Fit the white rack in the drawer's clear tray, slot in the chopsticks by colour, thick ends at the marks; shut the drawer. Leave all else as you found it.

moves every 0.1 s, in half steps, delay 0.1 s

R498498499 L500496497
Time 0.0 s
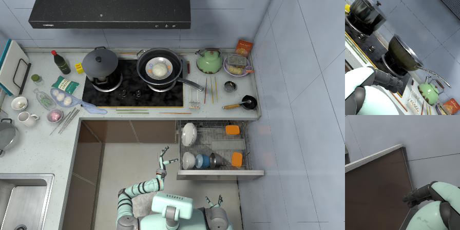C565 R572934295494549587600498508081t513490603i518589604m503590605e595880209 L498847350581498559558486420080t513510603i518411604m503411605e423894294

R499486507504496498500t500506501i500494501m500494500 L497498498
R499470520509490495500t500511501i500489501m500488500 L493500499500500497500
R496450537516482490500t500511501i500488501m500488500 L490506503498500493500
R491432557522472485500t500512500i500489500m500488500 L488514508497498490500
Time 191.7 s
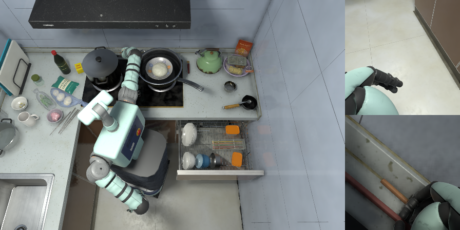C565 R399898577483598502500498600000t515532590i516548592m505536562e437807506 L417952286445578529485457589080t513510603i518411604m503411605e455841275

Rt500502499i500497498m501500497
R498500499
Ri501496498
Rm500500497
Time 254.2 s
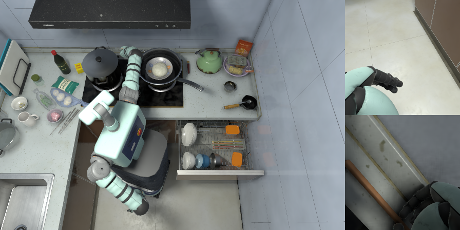C565 R408897577507600501500499600003t514528590i515551592m505536562e438807505 L418952286445578529486457589080t513510603i518411604m503411605e455841274

R500500497
Rt501500501
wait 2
Rt500504500i500495500
R500500497503500500500
R500500497506500499500t500504500
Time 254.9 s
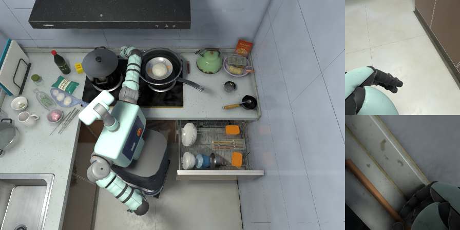C565 R408897577507600501500499600001t515529590i515549591m505536562e437807505 L418952286445578529486457589080t513510603i518411604m503411605e455841274

R500500497506500499500t500500499i500499500
R498500499506500499500t500502498i500498498m500500499
Ri501497498m500500497
Rt501503499
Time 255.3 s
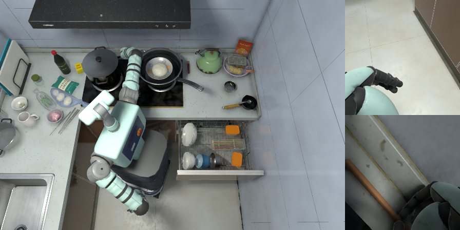C565 R408897577507600505500495600000t515531590i515547591m505536562e438807505 L418952286445578529486457589080t513510603i518411604m503411605e455841274

Rm500500497
Ri500497499m500500497
hold
hold
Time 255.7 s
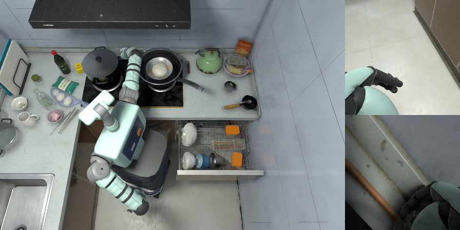C565 R408898577507600505500495600000t515531590i516547591m505537558e438807505 L418952286445578529486457589080t513510603i518411604m503411605e455841274

R498492499m500500498
R500486497i500498499
R501476498t500502499
R501466498
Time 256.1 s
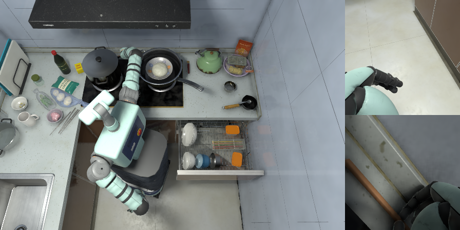C565 R408897577507600505500495600000t515531590i516547591m506537556e438806505 L418952286445578529486457589080t513510603i518411604m503411605e455841274

R500462497i500498499m500500501
R498466499
R498480499
hold
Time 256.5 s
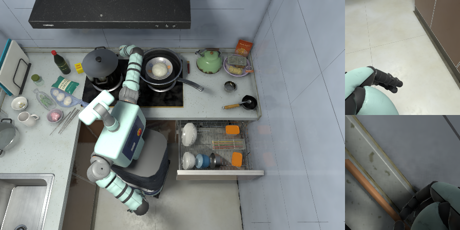C565 R408890577507600506500494600000t515531590i516547591m506537556e440802505 L418952286445578529486457589080t513510603i518411604m503411605e455841274

Rm500500501
hold
R501494498
R509486495496504505500
R516478490493510509500
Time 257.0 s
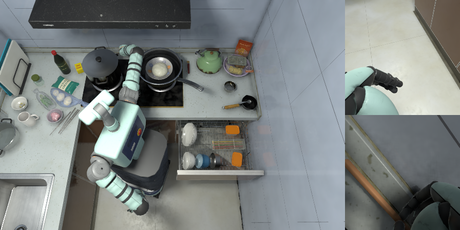C565 R408889578507600505500495600000t515531590i516547591m506537557e441801505 L418952286445578529486457589080t513510603i518411604m503411605e455841274

R524460486489514514500
R528442484486516517500
R518422484489514520500
R504406485492510519500
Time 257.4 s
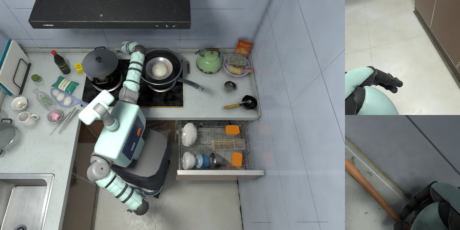C565 R413881575497600498511503599000t515531590i516547591m506537557e446793503 L418952286445578529486457589080t513510603i518411604m503411605e455841274

R492396488495504516500
R482392491500498513500
R473390492505492509500
R472390493508486503500
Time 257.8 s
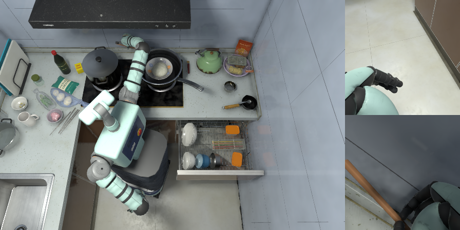C565 R411860573484599495513507599000t515531590i516547591m506537557e453781498 L418952286445578529486457589080t513510603i518411604m503411605e455841274

R473392492510484497500
R473394489511482493500
R474398482509478489500e518486484
R474410472505476484500
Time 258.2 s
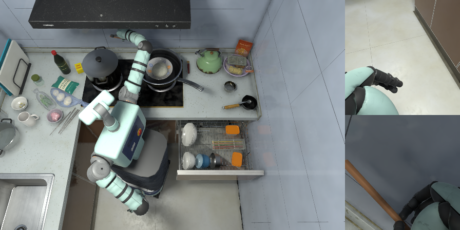C565 R406836571486599501502499600000t515531590i516547591m506537557e458773492 L418952286445578529486457589080t513510603i518411604m503411605e455841274

R469442462497476478500
R461474456491478473500
R449492467490480474500
R443498485492484478500
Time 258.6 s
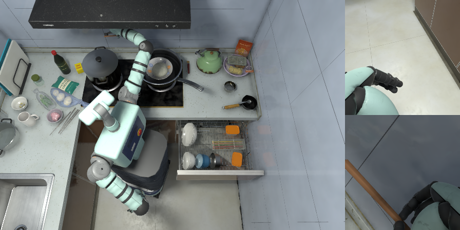C565 R399823563502600499483501599000t515531590i516547591m506537557e458773492 L418952286445578529486457589080t513510603i518411604m503411605e455841274

R448492502497490488500
R457484509501492496500
R471484508
R482488503501498498500
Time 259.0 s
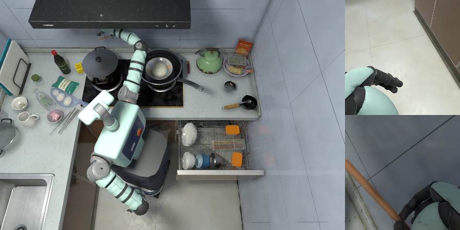C565 R388821563513599496474507596000t515531590i516547591m506537557e448781499 L417952286445578529486457589080t513510603i518411604m503411605e455841274

hold
R498496499
hold
hold
hold
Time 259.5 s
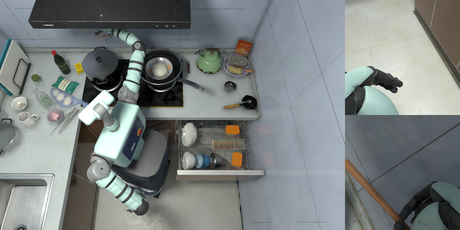C565 R386821564514599497474507596000t515531590i516547591m506537557e447782500 L418952286445578529486457589080t513510603i518411604m503411605e455841274

B500501499
B500509489
B500523472
B501534457
B501538451
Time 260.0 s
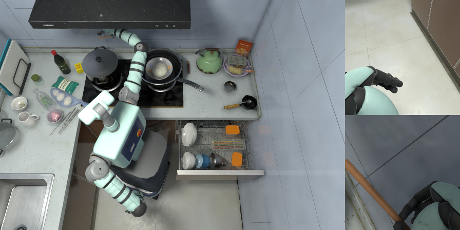C565 R394822563513599495478507597000t515531590i515547591m506537557e451782494 L413951283446578531489457590080t513510603i518411604m503411605e450841268

R496490489 B501535456
B501524471
B500510487
B499501493
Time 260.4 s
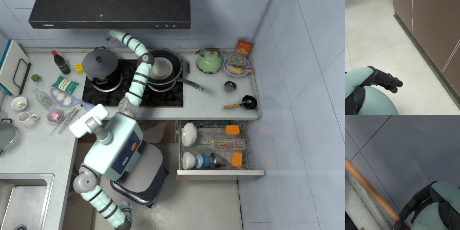C565 R411819548513599496490506599000t515531590i516547591m506537557e461782477 L396953270451578539500456590080t513510603i518411604m503411605e432841253

B499498489
B499497481
B498497473
B497497466
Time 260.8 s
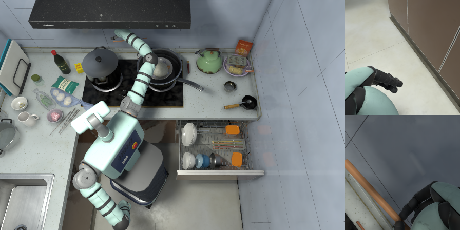C565 R421822552513599494494507600000t515531590i515547591m506537557e467782475 L394952273452578539504457590080t513510603i518411604m503411605e428841253

B496497459
B495496453
B495495447
B495495441
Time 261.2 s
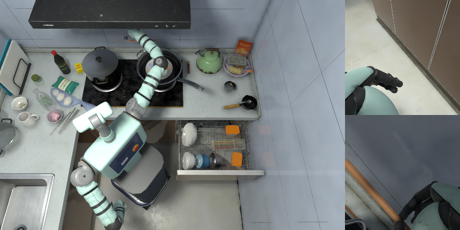C565 R447820549512599493506507600000t515531590i515547591m506537557e484782469 L386952276457578546515457589080t513510603i518411604m503411605e418841253

B494494436
B494494432
B494494428
B493494425
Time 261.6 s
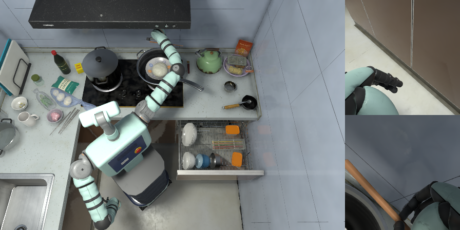C565 R489821541510599490526507596000t515531590i515547591m506537557e510782455 L376952286467578553532457584080t513510603i518411604m503411605e403841256

B493493422
B493493421
B492493419
B492493418
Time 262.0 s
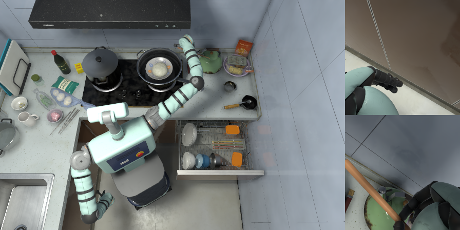C565 R537821521508599488548507588000t515531590i515547591m506537557e536782432 L366952299480578559552457574080t513510603i518411604m503411605e385841264

B493494419
B493494420
B493493422
B493493424
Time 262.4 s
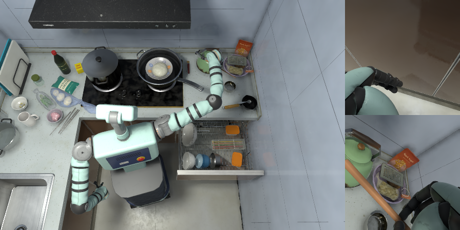C565 R581821487504599487568507573000t515531590i515547591m506537557e557782402 L359952315496578562568457559080t513510603i518411604m503411605e369841277

B493494428
B493494431
B494495435
B495495440
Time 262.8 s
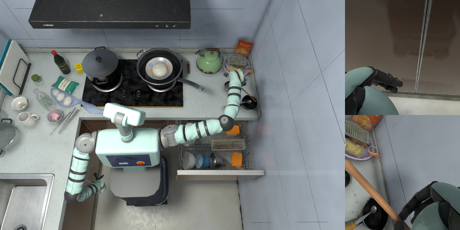C565 R614821443501599486584507553000t515531590i515547591m506537557e571782363 L357952333512578561581457540080t513510603i518411604m503411605e356841295

B495495446
B496496452
B496497458
B497497465
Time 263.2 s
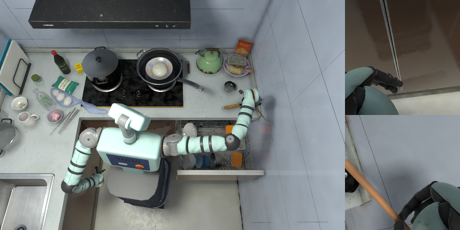C565 R628821415499599486591507540000t515531590i515547591m506537557e574782345 L358952343521578559586457527080t513510603i518411604m503411605e351841304

B498497472
B498498479
B498499487
B499500494
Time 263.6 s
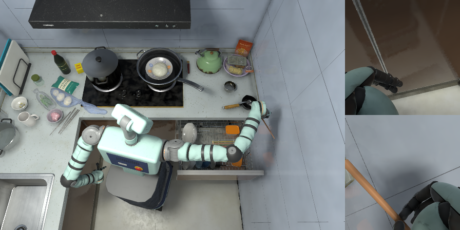C565 R635821396498599486595507532000t515531590i516547591m506537557e574782332 L359952349526578557588457519080t513510603i518411604m503411605e349841311

hold
hold
hold
hold
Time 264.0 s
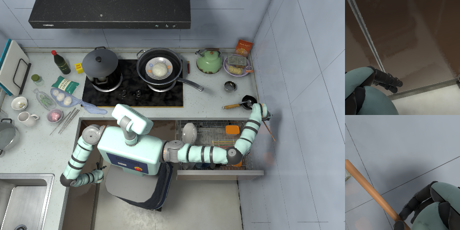C565 R635820393498599486595507531000t515531590i515547591m506537557e574782330 L359952350527578557588457518080t513510603i518411604m503411605e349841312

hold
hold
hold
R499504502 L498504499
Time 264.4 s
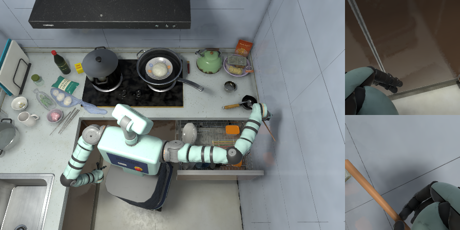C565 R635821394497599486595507531000t515531590i515547591m506537557e574782330 L359952350527578557588457518080t513510603i518411604m503411605e349841312

R498518503e499516504 L498516499e501516506
R498534503e498530506 L498530499e500530510
R499546504497500500500e497534508 L498542499497500500500e500540513
R499548504e495526506 L499550502e505546517
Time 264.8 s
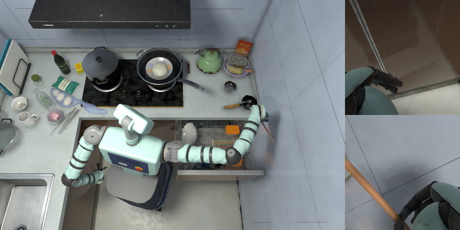C565 R635827394497599486595507531000t515531590i516547591m506537557e574785331 L359958349526578556588457519080t513510603i518411604m503411605e349845313

R498542503e493522505 L499546502e506542515
R498534499e491520505 L498538499e504536511
R497534498e489520507 L498534499e505534509
R497536500e488520508 L498538499e504536511
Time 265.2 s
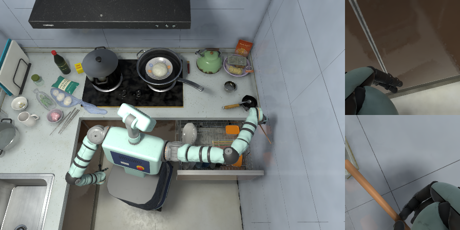C565 R635838394497599485595507531000t515531590i515547591m506537557e572791332 L359968349526579555588457519080t513510603i518411604m503411605e350855316

R497536500e487518510 L500538500e506538512
R498532499e486518512 L499536502e506536512
R497530498e484518513 L499538502e506538512
R497526498502500501500e482516513 L500534503e506536512
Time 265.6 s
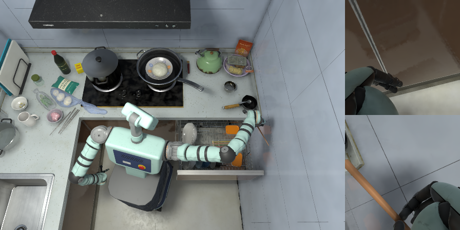C565 R635847394497599485595507531000t515531590i515547591m506537557e569795335 L358977349526579555588457519080t513510603i518411604m503411605e351863319

R498514496e481514511 L500522503503500500500e504524508
R497500495503500500500e486504504 L500510503
hold
hold
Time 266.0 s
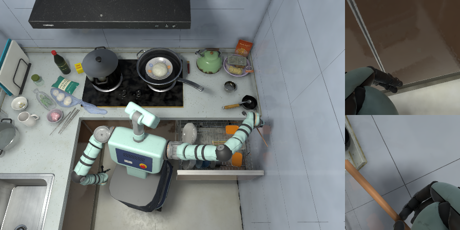C565 R635849394497599487595507531000t515531590i515547591m506537557e565797336 L359981350526578556588457519080t513510603i518411604m503411605e352868321

hold
hold
R491516505498498503500
R481536511496494505500
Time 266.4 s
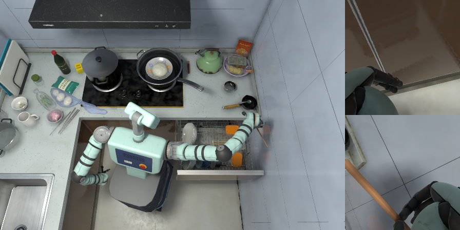C565 R635850394497599486595507531000t515531590i515547591m506537557e566797337 L359981350526578556588457519080t513510603i518411604m503411605e352868321

R473560514492488507500
R466580517490480510500
R465590521490472513500
R464592523490466515500
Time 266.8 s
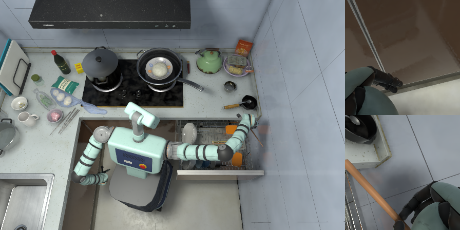C565 R629866397493598479590516541000t515531590i516547591m506537557e568800338 L359981350526578556588457519080t513510603i518411604m503411605e352868321

R464588523492462514500
R463586521493460512500
R464584520493460512500
R465582518494460513500
